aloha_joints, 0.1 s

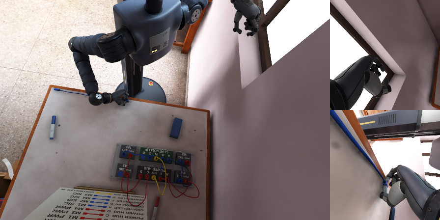R joints -56 12 30 129 88 -87 -159, 160 -231 2, 61 38 -70, -53 85 1, 2, tips 18 36 105, 19 61 107, 6 43 72, -10 40 64, -21 40 58. L joints 13 124 44 136 93 -66 72, 386 213 537, 50 0 -87, -87 0 -50, 12, tips 17 -28 106, 17 -66 108, 6 -43 74, -10 -40 66, -21 -39 60. Torso joints 721. Base. Camera 552 -450 1044, -19 34 -92, 62 77 16
[0.220, 2.166, 0.766, 2.382, 1.619, -1.149, 1.259, 0.13, 0.017, -0.028, 0.106, 0.017, -0.066, 0.108, 0.006, -0.043, 0.074, -0.010, -0.040, 0.066, -0.021, -0.039, 0.060, -0.970, 0.213, 0.518, 2.249, 1.532, -1.519, -2.772, 0.02, 0.018, 0.036, 0.105, 0.019, 0.061, 0.107, 0.006, 0.043, 0.072, -0.010, 0.040, 0.064, -0.021, 0.040, 0.058, 0.721, 0.000, 0.000, 0.000]

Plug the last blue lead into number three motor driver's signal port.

[0.218, 2.171, 0.768, 2.380, 1.620, -1.147, 1.261, 0.13, 0.017, -0.028, 0.106, 0.017, -0.066, 0.108, 0.006, -0.043, 0.074, -0.010, -0.040, 0.067, -0.021, -0.039, 0.060, -0.967, 0.214, 0.519, 2.240, 1.528, -1.518, -2.778, 0.00, 0.019, 0.047, 0.099, 0.021, 0.048, 0.100, 0.006, 0.043, 0.071, -0.010, 0.040, 0.063, -0.021, 0.040, 0.056, 0.720, 0.000, 0.000, 0.000]
